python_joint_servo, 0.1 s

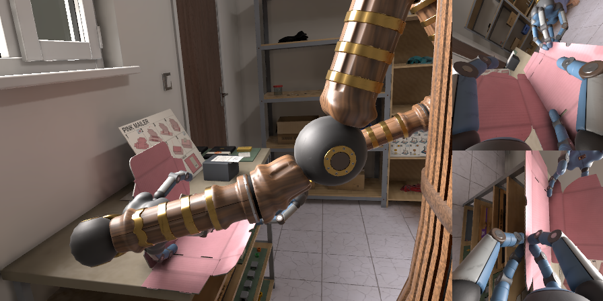R joints -3 -37 -2 105 66 -28 -16, 412 -80 17, 71 50 -50, 69 -61 38, 13, tips 0 -17 176, 14 0 174, 1 16 176, -14 0 175. L joints 6 11 11 67 68 -107 -30, 558 96 100, -9 -96 -26, -97 15 -20, 162, tips 0 91 178, 90 0 179, 0 -91 179, -91 0 179. Torso joints 578. Base. Camera 202 806 454, 29 -92 -25, -96 -28 -8
right.servo_j([-0.057, -0.640, -0.031, 1.826, 1.151, -0.485, -0.284])
right.gripper.move(0.013)
right.move_thumb(0.000, -0.017, 0.176)
right.move_index(0.014, 0.000, 0.174)
right.move_middle(0.001, 0.016, 0.176)
right.move_ring(-0.014, 0.000, 0.175)
left.servo_j([0.098, 0.193, 0.189, 1.166, 1.180, -1.859, -0.525])
left.gripper.move(0.162)
left.move_thumb(0.000, 0.091, 0.178)
left.move_index(0.090, 0.000, 0.179)
left.move_middle(0.000, -0.091, 0.179)
left.move_ring(-0.091, 0.000, 0.179)
torso.move(0.578)
base.move(0.000, 0.000, 0.000)

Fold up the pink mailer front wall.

right.servo_j([-0.055, -0.640, -0.032, 1.828, 1.145, -0.488, -0.279])
right.gripper.move(0.000)
right.move_thumb(0.000, 0.001, 0.165)
right.move_index(-0.010, 0.000, 0.158)
right.move_middle(0.000, -0.011, 0.158)
right.move_ring(0.010, 0.000, 0.159)
left.servo_j([0.100, 0.197, 0.191, 1.133, 1.176, -1.859, -0.525])
left.gripper.move(0.161)
left.move_index(0.091, 0.000, 0.179)
left.move_middle(0.000, -0.090, 0.179)
left.move_ring(-0.133, 0.006, 0.163)
torso.move(0.577)
